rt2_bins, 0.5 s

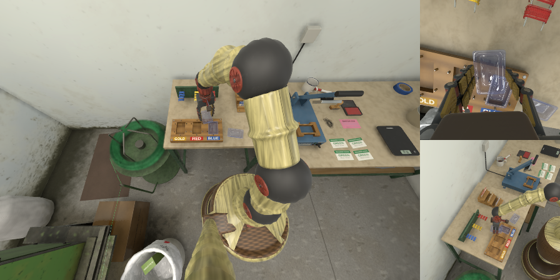R 570 156 877, 1 -1 -100, 19 -98 1, 64. Base. Camera 39 187 1608, 43 -5 -90, -10 -99 0

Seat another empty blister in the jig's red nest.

0 89 174 128 128 129 79 134 128 128 128
